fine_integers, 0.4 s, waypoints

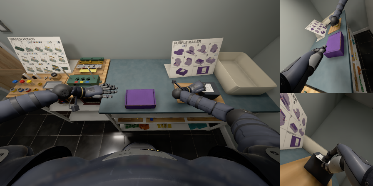R 544 -449 969, 25 -73 -64, 21 -61 77, 4, tips 15 35 125, 24 53 126, 7 55 126, -10 40 66, -21 39 60. L 424 232 1005, 9 -15 -99, -51 84 -17, 28, tips 56 -104 74, 26 -140 102, 4 -153 102, -18 -145 97, -40 -122 85. Base. Head 0 57. Camera 120 1 1547, 54 0 -84, 0 -100 0
54391,-44921,96890,22419,3712,1731,407,1512,3508,12522,2396,5313,12643,657,5516,12577,-991,4001,6601,-2131,3909,5955,42401,23246,100465,-8274,29742,-2539,2771,5569,-10364,7430,2615,-13968,10164,449,-15302,10229,-1771,-14470,9740,-4009,-12242,8490,0,0,0,-13,9958

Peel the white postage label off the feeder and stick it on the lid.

54391,-45121,98090,22450,3773,1745,0,1589,4580,12161,2264,4841,12391,604,5158,12384,-988,3995,6083,-2036,3912,5618,42396,23201,100405,-8278,29762,-2484,2858,5581,-10353,7406,2638,-14285,9744,439,-15298,10235,-1791,-14405,9794,-3976,-12211,8557,4,0,-6,-11,9954
